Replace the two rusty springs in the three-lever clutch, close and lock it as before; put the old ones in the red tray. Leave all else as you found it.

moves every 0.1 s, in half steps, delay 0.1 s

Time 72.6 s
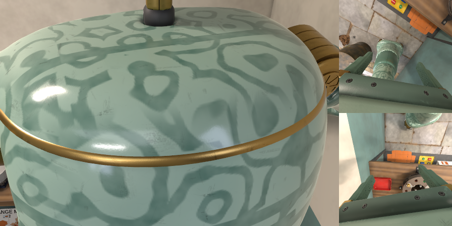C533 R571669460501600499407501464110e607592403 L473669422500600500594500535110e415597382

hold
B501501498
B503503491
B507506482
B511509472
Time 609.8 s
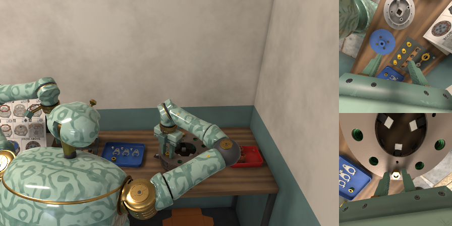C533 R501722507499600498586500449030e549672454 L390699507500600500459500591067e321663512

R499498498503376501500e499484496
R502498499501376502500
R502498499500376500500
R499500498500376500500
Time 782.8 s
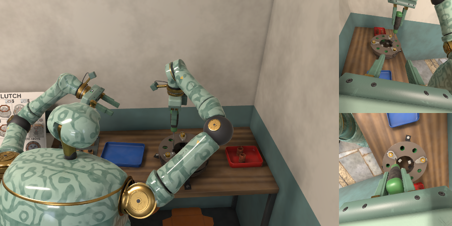C533 R507683512497600499506501600029e539646449 L448677524587542476474500404053e344698527

R501502489
R501502491
R499502498
R499506504
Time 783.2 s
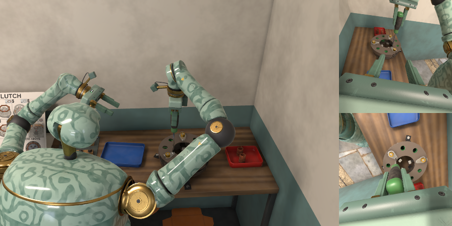C533 R507683510496600501505500600029e540647448 L448677524587542476474500404053e344698527

R499506504
hold
R500502500
hold
R500502500500506500500
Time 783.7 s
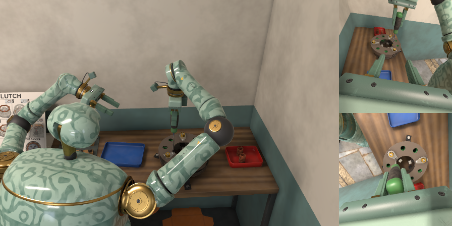C533 R507683511497600499505501600029e540647449 L448677524587542476474500404053e344698527

R500502500500544500500
R500502500500586500500
R500502500500608500500
R499502498500614500500
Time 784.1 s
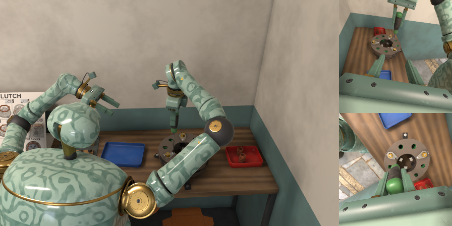C533 R507683511497600499535502594029e540647449 L448677524587542476474500404053e344698527

R499502498502614499500
R500502500500614500500e502502499
R500502500500614500500
R498502501500616500500
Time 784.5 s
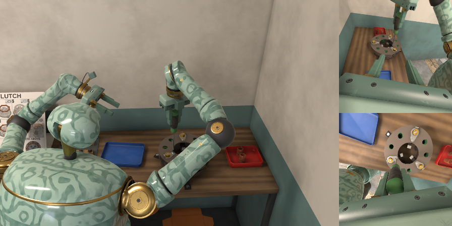C533 R507683511498600501592501540029e541648449 L448677524587542476474500404053e344698527

R498502501500614500500
R500502500500614500500
R500502500503614501500
R500502500502614499500
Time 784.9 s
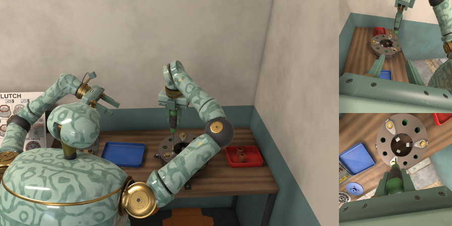C533 R507683511501600501592500460029e540649450 L448677524587542476474500404053e344698526

R500502500500614500500
R501502502500614500500
R500502500500614500500
R500500500502606499500
